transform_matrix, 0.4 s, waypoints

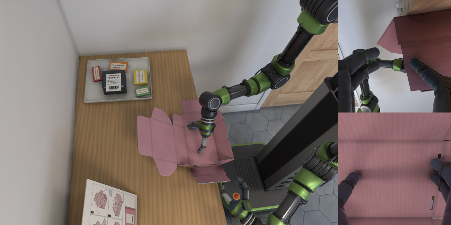R 473 -39 19, 21 -1 -98, 7 -100 3, 110, tips 0 -65 144, 12 62 147, -12 63 146. L 374 201 74, 3 -99 -13, 97 0 23, 46, tips 0 32 146, 12 -31 147, -12 -31 147. Base. Camera 720 469 1123, -10 -52 -85, -99 13 4
right matrix: 0.975 0.070 0.213 0.473 0.074 -0.997 -0.010 -0.039 0.212 0.025 -0.977 0.019; gripper: 0.110; thumb: 0.000 -0.065 0.144; index: 0.012 0.062 0.147; middle: -0.012 0.063 0.146
left matrix: 0.229 0.973 0.027 0.374 0.132 -0.003 -0.991 0.201 -0.964 0.230 -0.129 0.074; gripper: 0.046; thumb: 0.000 0.032 0.146; index: 0.012 -0.031 0.147; middle: -0.012 -0.031 0.147
base: 0.000 0.000 0.000

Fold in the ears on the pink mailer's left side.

right matrix: 0.976 0.063 0.209 0.471 0.067 -0.998 -0.013 -0.042 0.207 0.026 -0.978 0.004; gripper: 0.109; thumb: 0.000 -0.064 0.145; middle: -0.012 0.062 0.147
left matrix: 0.313 0.915 -0.255 0.386 0.292 -0.349 -0.891 0.151 -0.904 0.204 -0.376 0.103; gripper: 0.047; thumb: 0.000 0.032 0.145
